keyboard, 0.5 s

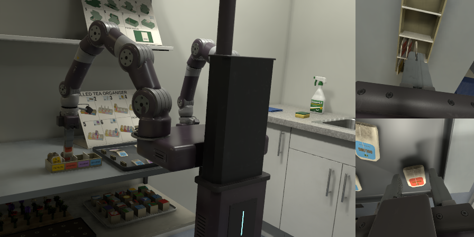R 69 437 1595, 9 99 -11, 75 0 66, 50. L -417 371 1336, -4 100 6, 58 7 -81, 2. Base. Camera 475, 1 18 98, 100 -5 0

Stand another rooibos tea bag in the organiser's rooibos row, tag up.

R> d1 f16 s2 x22 L> f31 z10
